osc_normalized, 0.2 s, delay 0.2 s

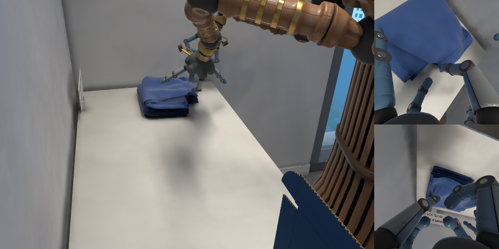R 587 -525 157, 48 18 -86, 10 96 25, 15, tips 0 0 179, 34 0 132, 0 34 132, -34 0 132. L 584 -306 127, 26 -43 -86, 26 -83 50, 39, tips 0 29 179, 144 0 160, 0 -29 179, -146 0 157. Base. Camera 482 1159 740, 7 -87 -49, -100 -9 1

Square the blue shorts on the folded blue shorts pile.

[0.001, -0.003, -0.019, 0.100, 0.016, -0.121, 0.85, 0.000, 0.000, 0.000, 0.000, 0.000, 0.000, 0.000, 0.000, 0.000, 0.000, 0.000, 0.000, 0.008, -0.030, 0.007, 0.074, -0.003, -0.039, 0.60, 0.000, 0.000, 0.000, 0.000, 0.000, 0.000, 0.000, 0.000, 0.000, 0.000, 0.000, 0.000, 0.000, 0.000, 0.000]
